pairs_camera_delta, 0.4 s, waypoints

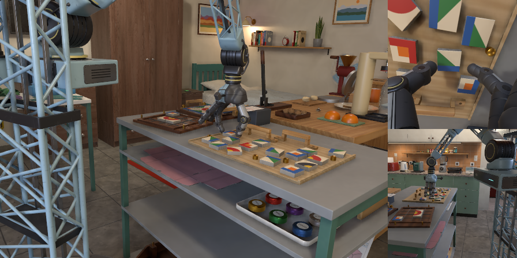R 139 0 1230, -3 96 27, -72 -20 66, 56, tips 0 -41 176, 30 125 157, 0 39 178, -30 125 157. Camera 373, 3 -97 -26

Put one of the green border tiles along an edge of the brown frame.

position x=+3 y=+3 z=-4 rotation rx=-0.5 ry=+0.1 rz=-0.3 grip=+1 thumb thumb_x=+0 thumb_y=+0 thumb_z=+0 index index_x=+0 index_y=-1 index_z=+0 middle middle_x=+0 middle_y=+0 middle_z=+0 ring ring_x=+0 ring_y=+0 ring_z=+0
